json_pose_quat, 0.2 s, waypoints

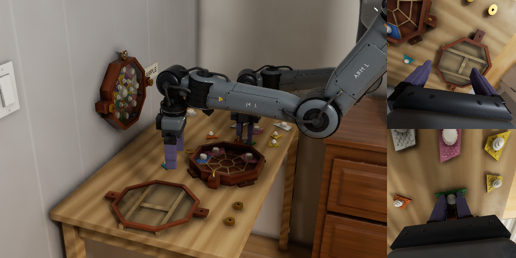R 383 -268 20, 0 0 -100, -98 17 0, 26. L 556 109 138, 0 0 -100, 0 100 0, 94. Base. Camera 341 1192 719, 14 -90 -42, -99 -15 0
{"right": {"position": [0.383, -0.268, 0.020], "rotation": [0.002, 0.643, -0.766, -0.001], "gripper": 0.026}, "left": {"position": [0.556, 0.109, 0.138], "rotation": [0.000, 0.000, 1.000, 0.000], "gripper": 0.094}, "base": [0.000, 0.000, 0.000]}

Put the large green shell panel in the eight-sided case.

{"right": {"position": [0.383, -0.268, 0.021], "gripper": 0.000}}
